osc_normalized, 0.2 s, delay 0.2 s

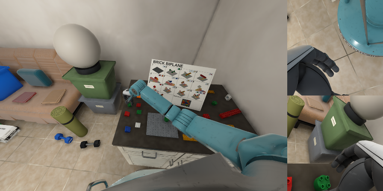R 565 -26 963, 0 0 -100, 89 46 0, 52, tips 15 13 124, 21 80 125, 4 80 125. L -75 280 557, -69 6 -72, -73 -3 69, 52, tips 15 -13 124, 21 -80 125, 4 -80 125. Base. Head -14 47. Camera 108 -19 1500, 66 -17 -73, -25 -97 0

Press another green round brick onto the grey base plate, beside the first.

[0.002, 0.005, -0.087, 0.001, 0.003, -0.011, 0.51, 0.000, 0.027, 0.001, 0.000, -0.033, 0.001, 0.000, -0.033, 0.000, 0.000, 0.000, 0.000, 0.000, 0.000, 0.000, -0.08, 0.000, 0.000, 0.000, 0.000, 0.000, 0.000, 0.000, 0.000, 0.000, 0.000, 0.000, 0.000, 0.000, 0.000]
